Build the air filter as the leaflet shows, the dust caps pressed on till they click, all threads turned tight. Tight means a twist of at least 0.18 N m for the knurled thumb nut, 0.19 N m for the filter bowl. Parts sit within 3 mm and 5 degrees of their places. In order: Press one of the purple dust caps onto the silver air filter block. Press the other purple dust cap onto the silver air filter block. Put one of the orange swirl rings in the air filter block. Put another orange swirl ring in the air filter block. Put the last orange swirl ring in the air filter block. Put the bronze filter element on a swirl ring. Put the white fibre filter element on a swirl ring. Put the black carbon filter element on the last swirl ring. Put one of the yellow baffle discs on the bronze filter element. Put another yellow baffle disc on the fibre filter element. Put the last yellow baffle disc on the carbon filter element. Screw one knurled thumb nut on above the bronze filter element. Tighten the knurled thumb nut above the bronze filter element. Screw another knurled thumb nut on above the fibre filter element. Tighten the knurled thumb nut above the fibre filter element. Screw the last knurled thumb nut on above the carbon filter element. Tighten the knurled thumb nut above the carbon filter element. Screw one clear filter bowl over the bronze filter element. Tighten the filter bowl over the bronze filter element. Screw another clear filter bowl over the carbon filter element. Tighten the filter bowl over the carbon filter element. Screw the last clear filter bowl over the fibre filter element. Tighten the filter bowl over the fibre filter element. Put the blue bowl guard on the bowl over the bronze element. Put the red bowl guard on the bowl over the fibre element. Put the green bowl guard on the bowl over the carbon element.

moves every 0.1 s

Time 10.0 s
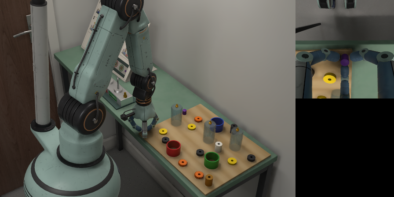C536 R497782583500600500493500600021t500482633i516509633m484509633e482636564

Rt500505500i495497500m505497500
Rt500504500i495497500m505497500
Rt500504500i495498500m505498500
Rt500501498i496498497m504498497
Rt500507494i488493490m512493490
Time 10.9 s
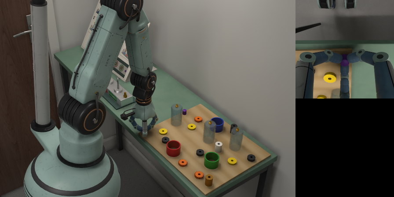C536 R497781583500600500493500600011t500486631i512506632m488506632e481635563

R498472504
R495461510m519489483
R489458519499499500500
R485462528
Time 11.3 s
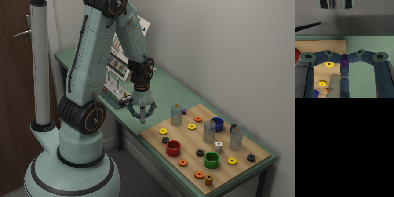C536 R494766587501600500493500600011t500486631i512506632m488506632e469628552

R481468537
R478474543
R475481546
R474487548
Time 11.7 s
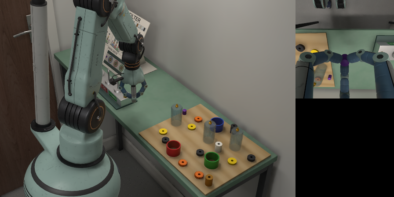C536 R485754604501600499493501600011t500486631i512506632m488506632e463627551

R474491549
R474494550
R474497549
R474500550501500500500
